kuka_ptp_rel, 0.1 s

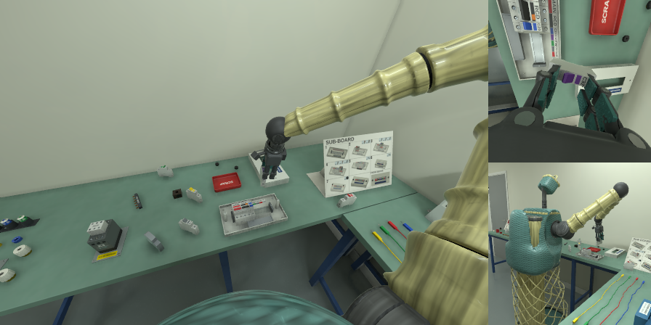R joints 153 44 22 130 -81 -50 -10, 609 -283 207, 25 -4 -97, 92 -29 25, 43. Torso joints 674. Base. Camera 132 -26 674, 75 -23 -62, -30 -96 0

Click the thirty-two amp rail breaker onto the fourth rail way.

PTP_REL {A1 -2.14, A2 -0.46, A3 1.99, A4 0.13, A5 3.44, A6 -1.18, A7 -4.71}
GRIP(33.5)
SET_torso({t1 1.8})
